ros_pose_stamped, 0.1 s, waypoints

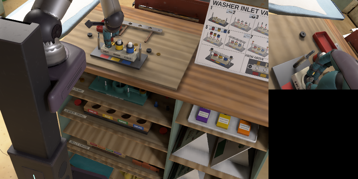R 498 -42 955, 1 0 -100, 89 46 1, 11, tips 14 35 124, 24 61 126, 6 60 126, -10 43 56, -22 42 51. Base. Camera -692 -507 1856, 70 20 -68, 29 -96 3
pose: {position: {x: 0.4979, y: -0.0417, z: 0.9548}, orientation: {x: 0.519, y: 0.855, z: 0.004, w: 0.004}}
gripper: {position: 0.0112}
thumb: {thumb_x: 0.0145, thumb_y: 0.0345, thumb_z: 0.1241}
index: {index_x: 0.0237, index_y: 0.0610, index_z: 0.1257}
middle: {middle_x: 0.0056, middle_y: 0.0605, middle_z: 0.1256}
ring: {ring_x: -0.0100, ring_y: 0.0435, ring_z: 0.0557}
little: {little_x: -0.0217, little_y: 0.0418, little_z: 0.0507}
base: {forward: 0.0000, left: 0.0000, turn_left: 0.000}

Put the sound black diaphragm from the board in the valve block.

pose: {position: {x: 0.4977, y: -0.0417, z: 0.9691}, orientation: {x: 0.522, y: 0.853, z: 0.001, w: -0.001}}
gripper: {position: 0.0170}
thumb: {thumb_x: 0.0144, thumb_y: 0.0306, thumb_z: 0.1241}
index: {index_x: 0.0237, index_y: 0.0623, index_z: 0.1257}
middle: {middle_x: 0.0055, middle_y: 0.0619, middle_z: 0.1254}
ring: {ring_x: -0.0100, ring_y: 0.0420, ring_z: 0.0592}
little: {little_x: -0.0217, little_y: 0.0408, little_z: 0.0537}
base: {forward: 0.0005, left: 0.0000, turn_left: 0.000}
